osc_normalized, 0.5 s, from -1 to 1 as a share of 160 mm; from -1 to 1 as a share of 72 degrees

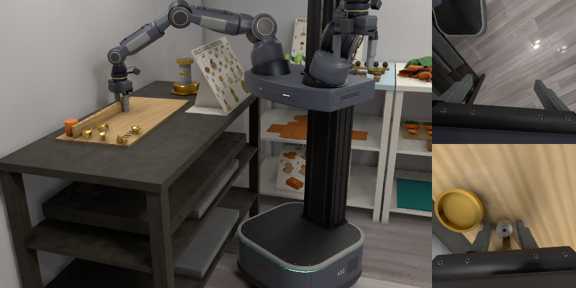R 551 -540 25, 0 0 -100, -17 99 0, 44. L 311 439 328, 0 0 -100, 9 100 0, 110. Base. Camera 1411 1241 581, -57 -74 -35, -79 61 -3

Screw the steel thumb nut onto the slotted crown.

[0.000, 0.000, 0.000, 0.000, 0.000, 0.000, 0.68, 0.000, 0.000, 0.000, 0.000, 0.000, 0.000, -1.00, 0.000, 0.000, 0.000]
